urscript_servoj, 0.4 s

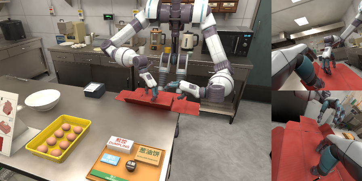R joints 63 44 -65 113 51 -61 11, 599 -63 827, -6 -6 -100, 63 77 -9, 64, tips 21 15 153, 30 100 155, 6 100 154. L joints 50 27 -22 76 115 -83 -60, 676 106 916, -28 -69 -67, -24 72 -65, 89, tips 21 -2 154, 30 -112 155, 5 -112 155. Torso joints 504. Base. Camera 1638 207 1464, -82 -30 -49, -33 94 -2
servoj([1.0998, 0.7684, -1.1345, 1.9642, 0.8976, -1.0665, 0.2004]) # right
rq_move(118) # right
set_thumb([0.021, 0.015, 0.153]) # right
set_index([0.030, 0.100, 0.155]) # right
set_middle([0.006, 0.100, 0.154]) # right
servoj([0.8678, 0.4758, -0.3857, 1.3301, 2.0046, -1.4512, -1.0530]) # left
rq_move(64) # left
set_thumb([0.021, -0.002, 0.154]) # left
set_index([0.030, -0.112, 0.155]) # left
set_middle([0.005, -0.112, 0.155]) # left
set_torso([0.504])
set_base([0.000, 0.000, 0.0000])

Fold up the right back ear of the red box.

servoj([1.1049, 0.7554, -1.1481, 1.9467, 0.8857, -1.0943, 0.2044]) # right
rq_move(110) # right
set_thumb([0.022, 0.016, 0.154]) # right
set_index([0.029, 0.106, 0.155]) # right
set_middle([0.006, 0.101, 0.155]) # right
servoj([0.6416, 0.5918, -0.2567, 1.5735, 2.0387, -1.4420, -1.2136]) # left
rq_move(72) # left
set_thumb([0.021, -0.006, 0.154]) # left
set_index([0.030, -0.111, 0.155]) # left
set_middle([0.005, -0.111, 0.154]) # left
